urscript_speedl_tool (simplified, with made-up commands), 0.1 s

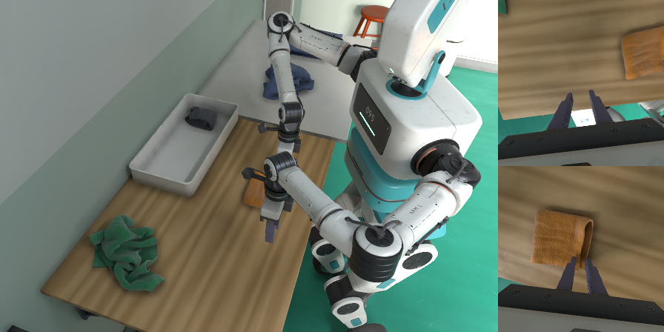R 143 968 928, -2 100 -8, 21 9 97, 23. L 92 898 645, 0 100 0, 32 0 95, 40. Base. Camera 1788, 2 70 71, 100 -3 0

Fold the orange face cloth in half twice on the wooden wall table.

right: speedl(in_tool([0.003, -0.005, 0.065, 0.00, -0.01, -0.03]), a=5)
right: rq_move(208)
left: speedl(in_tool([0.000, 0.000, 0.000, 0.00, 0.00, 0.00]), a=5)
left: rq_move(175)
set_base([0.000, 0.000, 0.00])
